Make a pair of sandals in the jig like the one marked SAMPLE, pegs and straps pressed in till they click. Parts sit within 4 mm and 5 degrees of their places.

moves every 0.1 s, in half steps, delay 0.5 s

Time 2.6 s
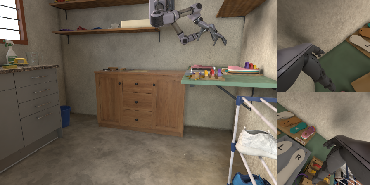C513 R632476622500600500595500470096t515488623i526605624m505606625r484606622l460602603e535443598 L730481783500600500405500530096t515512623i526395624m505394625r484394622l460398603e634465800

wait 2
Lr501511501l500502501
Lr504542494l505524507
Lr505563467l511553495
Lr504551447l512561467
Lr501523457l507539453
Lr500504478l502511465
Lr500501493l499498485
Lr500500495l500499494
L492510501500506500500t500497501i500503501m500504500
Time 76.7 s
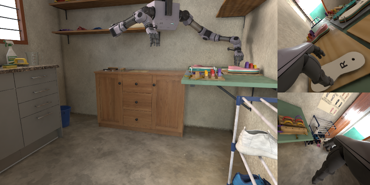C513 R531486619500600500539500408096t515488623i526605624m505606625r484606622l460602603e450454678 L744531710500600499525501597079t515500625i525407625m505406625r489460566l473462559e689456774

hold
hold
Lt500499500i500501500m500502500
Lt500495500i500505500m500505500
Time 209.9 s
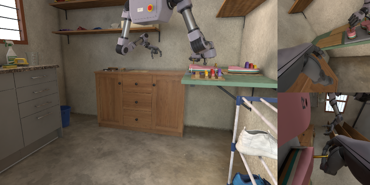C513 R628520681509547588411465528000t515537608i522554609m505545563r488543556l472540551e601488569 L548511727527596492407523471074t515498625i525409626m505409625r489460566l473462559e465493664

Rt500497500i500503500
Rt500493500i501507500m500499503r500499503l500499502
Rt500493500i501508500m500499507r500498506l500499504
Rt500495501m500498507r500498508l500499505
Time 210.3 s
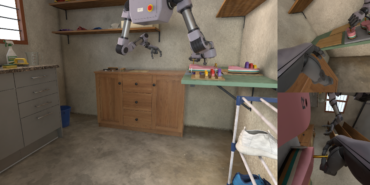C513 R628520681509547588411465528000t515536608i522556609m505545563r488543556l472539551e601488569 L548511727527596492407523471074t515498625i525409626m505409625r489460566l473462559e465493664

Ri500503501m500500506l500499505
Rm500500505r500500504l500499504
R499498498r500500502l500500503
R498486488r500500502l500500502
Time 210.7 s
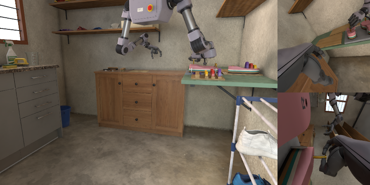C513 R628520681509547588411465528006t515531608i522561609m505544565r488542557l473539552e601488569 L548511727527596492407523471074t515498625i525409626m505409625r489460566l473462559e465493664

R500472475498500501500
R515474470489500499500
R530486471479498501500
R543496477470498499500
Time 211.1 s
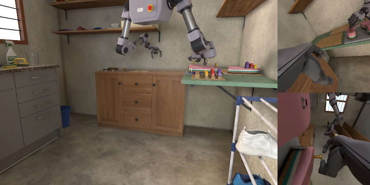C513 R628520681509547588411465528012t515528609i523565610m505543573r489540565l473537558e601488569 L548511727527596492407523471074t515498625i525409626m505409625r489460566l473462559e465493664

R548506480466498501500
R549510482465498501500
R551512483464498499500
R553512482464498499500
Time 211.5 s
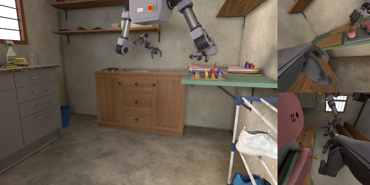C513 R631515674508554584411467530012t515528609i523565610m505543574r489540566l473537559e607484562 L547511727527596492407523471074t515498625i525409626m505409625r489460566l473462559e465493664

R551512483464498499500
R551512483462498500500
R550512485465498501500
R552514485464498499500
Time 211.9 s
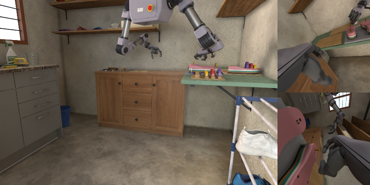C513 R641517670507572569410475536012t515528609i523565610m505543574r489540566l473537559e613482564 L547511727527596492407523471074t515498625i525409626m505409625r489460566l473462559e465493664

R547514484466496499500
R536510488473498501500
R527506491479500501500
R513504496
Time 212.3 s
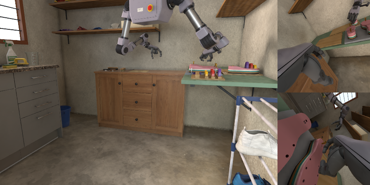C513 R652521665506588547410485540012t515528609i523565610m505543574r489540566l473537559e619481574 L547511727527596492407523471074t515498625i525409626m505409625r489460566l473462559e465493664

R504502499496498499500
hold
hold
hold
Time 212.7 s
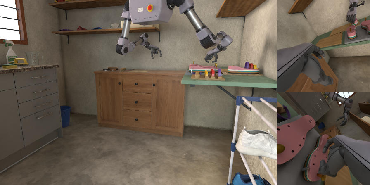C513 R661524662505596527409493541012t515528609i523565610m505543574r489540566l473537559e624481587 L548511727527596492407523471074t515498625i525409626m505409625r489460566l473462559e465493664

B491501494
B476502482
B461504471
B451505464
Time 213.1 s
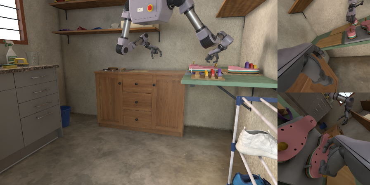C513 R663524661505597524409495540012t515528609i523565610m505543574r489540566l473537559e624480590 L548511727527596492407523471074t515498625i525409626m505409625r489460566l473462559e465493664

B447506461
B450505463
B459504469
B473503480
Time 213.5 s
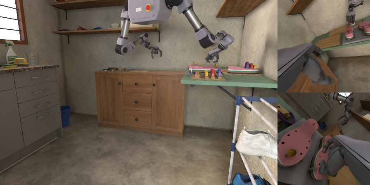C513 R658524648506597523411495545012t515528609i523565610m505543574r489540566l473537559e616480579 L547511720526596490406523475074t515498625i525409626m505409625r489460566l473462559e461493661

B489501492
hold
hold
hold
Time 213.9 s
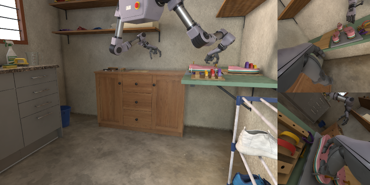C513 R645524617508597522416495554012t515528609i523565610m505543574r489540566l473537559e596480553 L541512700525596487404523486074t515498625i525409626m505409625r489460566l473462559e450493652

hold
hold
hold
R500524500t500503500i500496500
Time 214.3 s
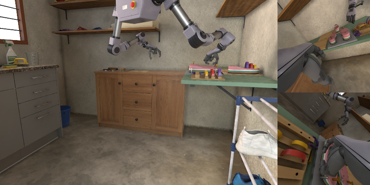C513 R643524614509597523417495555012t515528609i523565610m505543574r489540566l473537559e593480550 L541511699525596487404523487074t515498625i525409626m505409625r489460566l473462559e449493651

R499548503499498498500t500505500i499495500
R499566503
R501570504t501501499i500498499
R501556502499500498500t501508496i499492495m500500498r500500498l500500498
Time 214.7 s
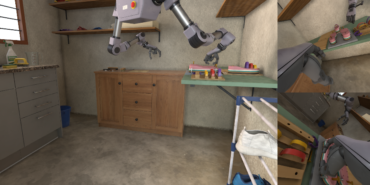C513 R643524614509597522417495555012t515528609i523565610m505543574r489540566l473537559e593480551 L541511699525596487404523487074t515498625i525409626m505409625r489460566l473462559e449493651

R500536500t500499500i500499500m500500501r500499500l500500501
R499528498t500501500i500498500m500500501l500500501
R500522500t499497502i500504503r500500501l500500501
R501512502i500502501
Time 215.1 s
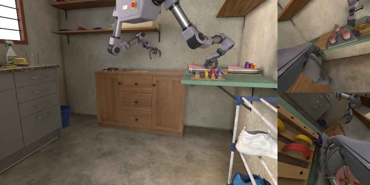C513 R643535614509597522416495555005t515532609i522560610m505543574r489540566l473537559e592482554 L541511699525596487404523487074t515498625i525409626m505409625r489460566l473462559e449493651

hold
hold
Ri500501501
hold
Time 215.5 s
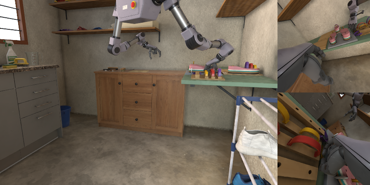C513 R643544614510597522416496554002t516534608i522557609m505543574r489539566l473537560e591483558 L541511699525596487404523487074t515498625i525409626m505409625r489460566l473462559e449493651

Rt500503500i500499501
Rt500506500i499496501
hold
Rt500504500i499495500
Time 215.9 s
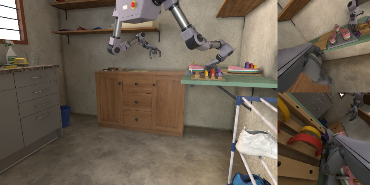C513 R643545615510597522416496555003t515533609i522559609m505543575r489540566l473537560e591483559 L541511699525596487404523487074t515498625i525409626m505409625r489460566l473462559e449493651

Rt500503500i499495500
Rt500498500i499495500
Rt501501498i500499499m500500499r500500499
Rt501504497i500498498m500500497r500500497l500500498
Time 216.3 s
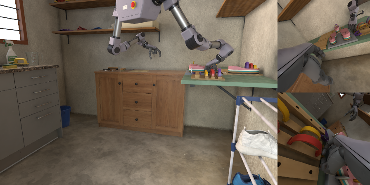C513 R643544615510597522416496555000t515537609i522557610m505543575r489540566l473537560e591483559 L541511699525596487404523487074t515498625i525409626m505409625r489460566l473462559e449493651

hold
R500500500t501505498i500497498m500500497r500500497l500500497
Rm500500497r500500497
Rm500500497l500500498
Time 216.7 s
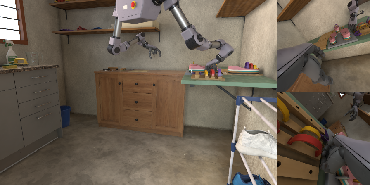C513 R643544615510597522416496555000t515537609i521551609m505543575r489540566l473537560e591483559 L541511699525596487404523487074t515498625i525409626m505409625r489460566l473462559e449493651

Rm500500497r500500497l500500498
R500498500m500500497r500501497l500500498
R500490500m500500497l500500498
R500478500m500500497r500501497l500501498
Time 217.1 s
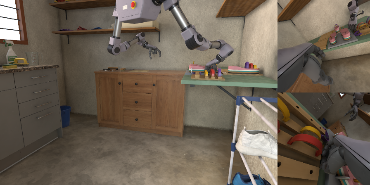C513 R643545614510597522416496555000t515539608i521552609m505543571r489540563l473537557e591483559 L541511699525596487404523487074t515498625i525409626m505409625r489460566l473462559e449493651

R500468500
R500466500m500501498r500501498l500501498
R500478500
hold
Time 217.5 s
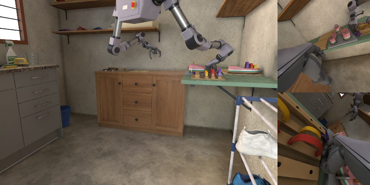C513 R643544614510597522416496555000t515539608i521552609m505543567r488541559l473537555e591483559 L541511699525596487404523487074t515498625i525409626m505409625r489460566l473462559e449493651

Rm500501499r500501500l500501499
hold
R502498499
R509492489498508501500
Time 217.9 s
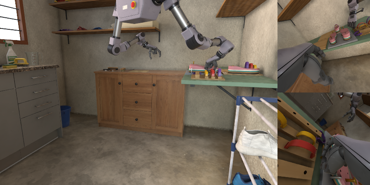C513 R643538614510597522416496555000t515539608i521552609m505544564r488542556l473539552e591483556 L541511699525596487404523487074t515498625i525409626m505409625r489460566l473462559e449493651

R518486477497518503500
R526490464496528506500
R532496456496534506500
R534500455496536506500
R532500456496536506500
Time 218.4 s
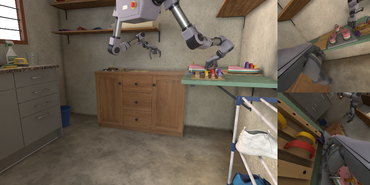C513 R643537614510597522417496555000t515539608i521552609m505545563r488543556l472540551e591483556 L541511699525596487404523487074t515498625i525409626m505409625r489460566l473462559e449493651

R532500456496536506500
R532500456496534506500
R532500456495534504500
R534500455495536504500
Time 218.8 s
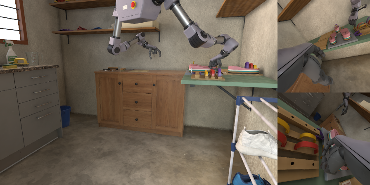C513 R650535606511598516431496572000t515539608i521552609m505545563r488543556l472540551e593480547 L541511699525596487404523487074t515498625i525409626m505409625r489460566l473462559e449493651

R533500453496536506500
R534500455496536506500
R532500456495536504500
R532500456495536504500
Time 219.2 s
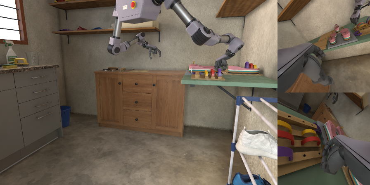C513 R657535596509599510453496588000t515539608i521552609m505545563r488543556l472540551e595476538 L541511699525596487404523487074t515498625i525409626m505409625r489460566l473462559e449493651

R534500455496534506500
R534500455496534506500
R535500454496536506500
R530504458495534504500
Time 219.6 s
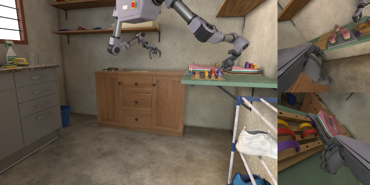C513 R664536585507600504479498598000t515539608i521552609m505545563r488543556l472540551e596472531 L541511699525596487404523487074t515498625i525409626m505409625r489460566l473462559e449493651

R521526470495524504500
R509548484496512501500t500503499i500496498l500501500
R503546497
R500530500
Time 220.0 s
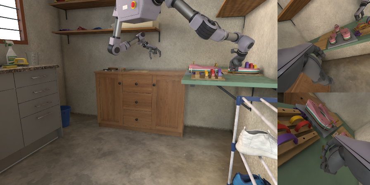C513 R672536574502600498510501600000t515539608i521552609m505545563r488543556l472540551e597468525 L541511699525596487404523487074t515498625i525409626m505409625r489460566l473462559e449493651

R500512500
R500504500500500500500
hold
hold
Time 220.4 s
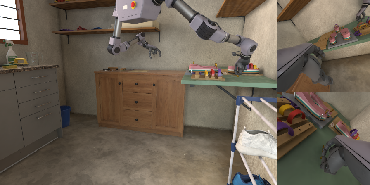C513 R675542569500600496522504598000t515539608i521552609m505545563r488543556l472540551e598469527 L541511699525596487404523487074t515498625i525409626m505409625r489460566l473462559e449493651

Rt501502499i500498499
Rt501500500i500499500
Rt500499500i500501500
hold
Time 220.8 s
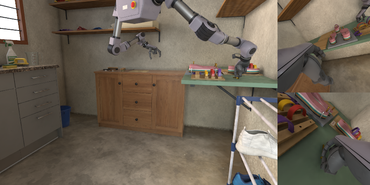C513 R675545570500600496522504598000t515539608i521552609m505545563r488543556l472540551e598470530 L541511699525596487404523487074t515498625i525409626m505409625r489460566l473462559e449493651

Rt500499500i500502500
Rt500498500i500502500
Rt500494500i501506500m500500501
Rt500494500i501509501m500499505r500498504l500498504
Rt501496500i501509501m500498507r500497506l501497505
Rm500498508r500497507l501498506
Ri500503501m500500506r500499506l500499505
Rm500500504
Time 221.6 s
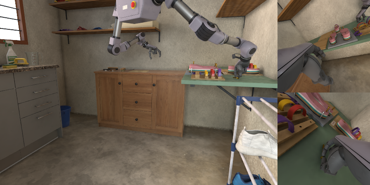C513 R675545570500600496522504598000t515537608i521554608m505545563r488543556l472540551e598470530 L541511699525596487404523487074t515498625i525409626m505409625r489460566l473462559e449493651

R500488500500502500500i500501501
R502468499500504500500m500500501r500500501
R501464497503512501500i500499500
R499478498504524501500i500498500
